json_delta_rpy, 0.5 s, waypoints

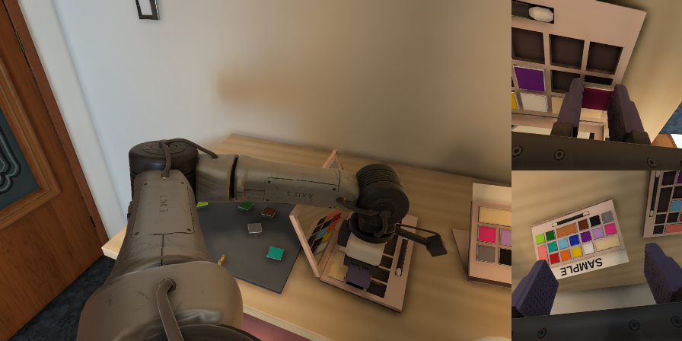R 515 -51 1088, 0 0 -100, 0 100 0, 94. L 435 177 821, 0 0 -100, -100 8 0, 29. Base. Camera 11 182 1290, 76 36 -54, 41 -91 -3

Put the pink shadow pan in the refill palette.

{"right": {"position": {"x": 0.0, "y": -0.1, "z": 0.0}}, "left": {"position": {"x": -1.5, "y": 0.3, "z": -7.7}, "rotation": {"roll": 0.0, "pitch": 0.0, "yaw": 0.5}, "grip": 0.01}, "base": {"forward": -0.1, "left": 0.0, "turn_left": 0.0}}
